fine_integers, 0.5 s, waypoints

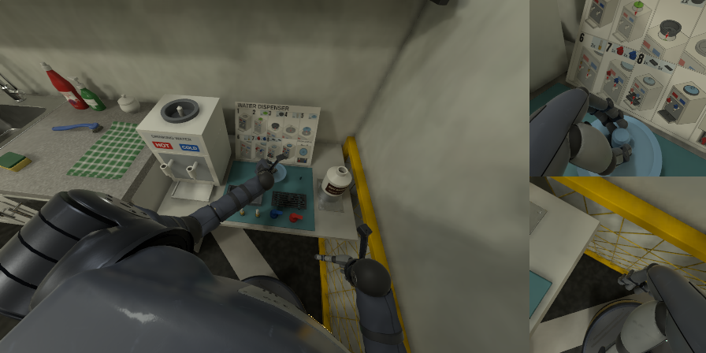R 326 -104 121, 6 58 -81, 36 -77 -53, 96, tips 15 -12 123, 21 106 124, 4 106 125, -13 107 122, -28 104 102. L 614 254 84, 62 -25 -75, -38 -93 0, 19, tips 15 -31 124, 24 -64 125, 6 -65 125, -10 -40 61, -21 -40 55. Base. Head 28 54. Camera 115 35 763, 52 28 -81, 47 -88 0
32641,-10418,12056,-24903,-4431,-2196,9600,1496,-1203,12307,2111,10565,12424,396,10633,12533,-1254,10668,12163,-2813,10436,10223,61425,25369,8419,27619,-5394,10534,1933,1492,-3056,12393,2418,-6435,12511,572,-6544,12529,-1003,-3984,6145,-2071,-3958,5527,0,0,0,4889,9442

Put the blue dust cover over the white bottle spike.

32606,-10432,12054,-24904,-4431,-2199,9600,1492,-1200,12307,2112,10562,12425,393,10631,12533,-1256,10666,12164,-2815,10434,10224,60272,30158,19451,28159,-4033,10631,415,1595,-4526,11948,2252,-5608,12309,565,-5831,12268,-994,-4115,5735,-2102,-4022,5180,-1,3,-2,4873,9437
